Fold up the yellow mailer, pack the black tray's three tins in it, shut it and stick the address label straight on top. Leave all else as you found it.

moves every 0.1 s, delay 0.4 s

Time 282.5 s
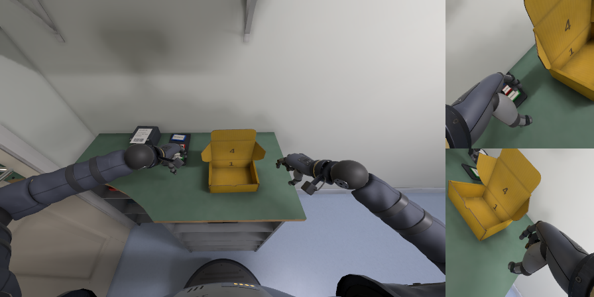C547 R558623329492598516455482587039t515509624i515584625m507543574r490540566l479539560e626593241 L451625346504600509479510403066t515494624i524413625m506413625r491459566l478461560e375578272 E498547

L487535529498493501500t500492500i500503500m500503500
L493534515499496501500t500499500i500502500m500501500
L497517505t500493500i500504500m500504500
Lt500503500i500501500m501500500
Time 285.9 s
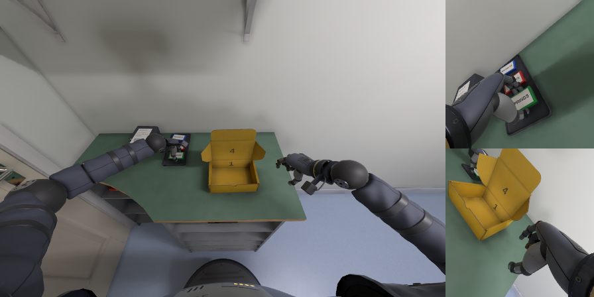C547 R558623329492598516455482587039t515509624i515584625m507543574r490540566l479539560e626593242 L438647373500600500503500400041t515479624i523423625m506423625r490458557l478459551e389585286 E498547

L521484460e491494493
L523493456e494500493
L525498455e497505494
L525499455e499505496
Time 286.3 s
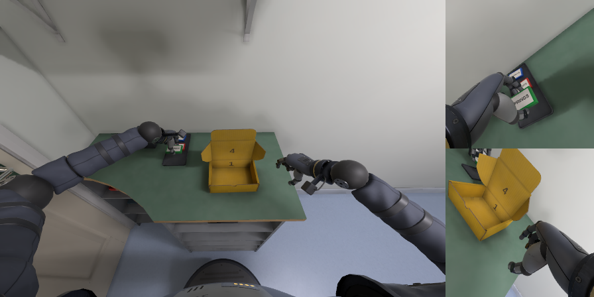C547 R558623329492598516455482587039t515509624i515584625m507543574r490540566l479539560e626593242 L441630368501600501503501400041t515479624i523423626m506423625r490457556l478458551e385579285 E498547

L525500454499499500500e502506499
L525499454
L529499458
L534500463
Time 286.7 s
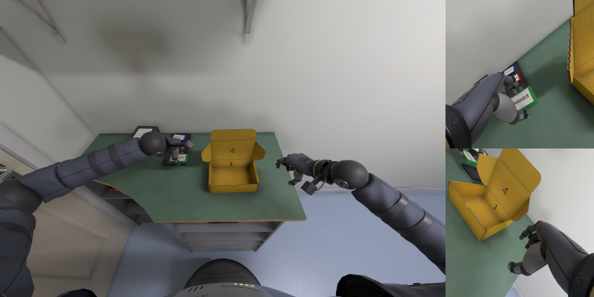C547 R558623329492598516455482587039t515509624i515584625m507543574r490540566l479539560e626593242 L451627350500600501503501400041t515479624i523423626m506423625r490457556l478458551e382579282 E498547

L541501473
L547502484e542514528
L551502495
L551502502
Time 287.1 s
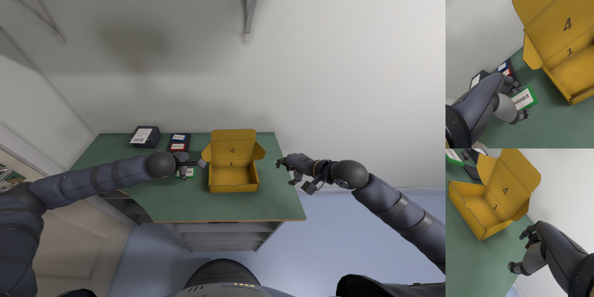C547 R558623329492598516455482587039t515509624i515584625m507543574r490540566l479539560e626593242 L463626331501600501504501400041t515479624i523423626m506423625r490457556l478458551e384583282 E498547

L550502509
L548502516e548502520
L545501523
L543501527
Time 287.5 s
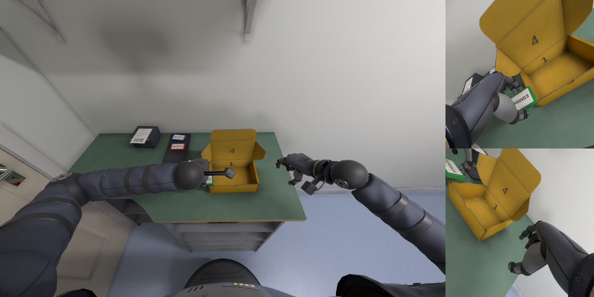C547 R558623329492598516455482587039t515509624i515584625m507543574r490540566l479539560e626593242 L483627325500600500504500400041t515479624i523423626m506423625r490457556l478458551e401589293 E498547

L531500521
L514500510
hold
hold
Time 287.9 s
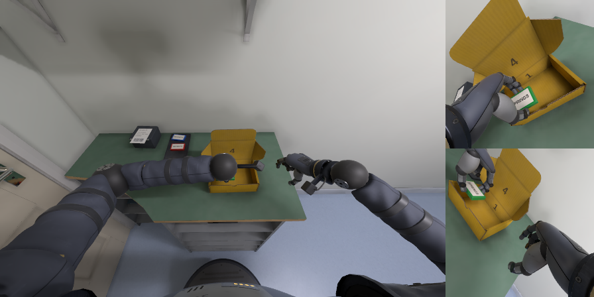C547 R558623329492598516455482587039t515509624i515584625m507543574r490540566l479539560e626593242 L503628333500600500504500400041t515479624i523423626m506423625r490457556l478458551e422591302 E498547

hold
hold
hold
L500499500
